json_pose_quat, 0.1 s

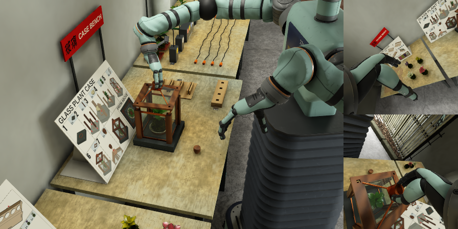R 537 -122 261, 0 1 -100, -17 99 1, 27, tips 12 19 105, 18 58 105, 3 59 106. L 354 406 452, 0 0 -100, -100 0 0, 81, tips 13 10 103, 18 -89 104, 3 -89 105. Base. Camera 560 1046 1007, -5 -79 -61, -100 8 -2
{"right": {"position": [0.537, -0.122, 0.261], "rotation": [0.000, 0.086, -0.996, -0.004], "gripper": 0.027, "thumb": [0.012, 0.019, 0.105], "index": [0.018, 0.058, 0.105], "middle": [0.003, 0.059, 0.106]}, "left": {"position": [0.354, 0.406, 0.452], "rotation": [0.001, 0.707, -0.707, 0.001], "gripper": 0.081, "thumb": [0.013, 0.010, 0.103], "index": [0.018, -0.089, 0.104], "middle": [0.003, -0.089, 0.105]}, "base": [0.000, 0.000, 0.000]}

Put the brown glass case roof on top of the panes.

{"right": {"position": [0.538, -0.124, 0.255], "rotation": [0.001, 0.092, -0.996, -0.002], "gripper": 0.012, "thumb": [0.013, 0.035, 0.101], "index": [0.017, 0.049, 0.102], "middle": [0.004, 0.052, 0.104]}, "left": {"position": [0.353, 0.406, 0.452]}}
